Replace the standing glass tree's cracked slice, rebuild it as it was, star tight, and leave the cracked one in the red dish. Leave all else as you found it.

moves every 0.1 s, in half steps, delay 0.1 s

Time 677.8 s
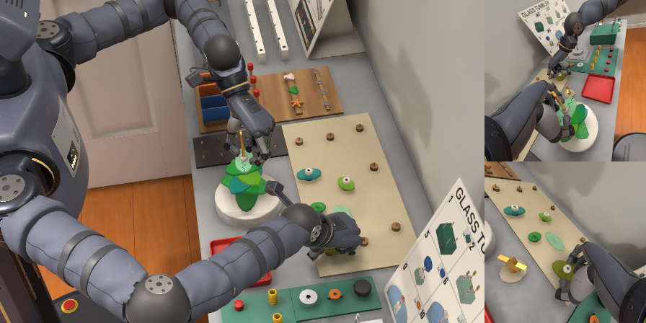C545 R523797485490598515583500555019t517523606i517570608m506545563r490543556l478541551e454730407 L483770522478594474422500563014t517473606i517432607m507456574r491459566l479461560e446737625

hold
R500502500t500508497i501492497 Lt501495500i501504500
R500504500t500507498i501493498
R500506500t500506498 Li501505501
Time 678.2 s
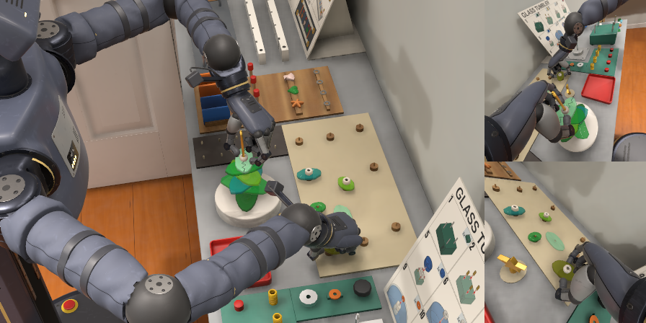C545 R523797485490598515583500555019t517523606i517570607m506545563r490543556l478541551e454730407 L483770522478594474422500563014t517473607i517432607m507456574r491459566l479461560e446736625

R500506500t500505498i501494498 Li500504501
R500508498 Li500505500
R500508498t500504499 Lt500499500i500505500
R500508500i501494498 Lt500498500i501505500
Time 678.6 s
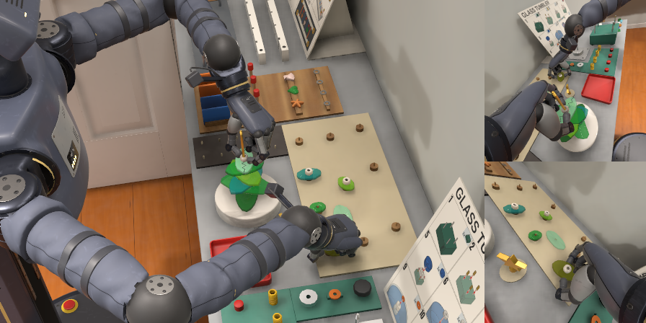C545 R523798485490598515583500555019t516524606i517570608m506545563r490543556l478541551e454731408 L483770522478594474422500563006t518469606i518438608m507456574r491459566l479461560e446736625

R500508500 L498502500t500500499i500501499
R500506500 Lt500498498i500502498m500500498r500500498l500500498
Ri501495498 Lt500497498i500503498m500500497r499500497l501500497
Lm500500497
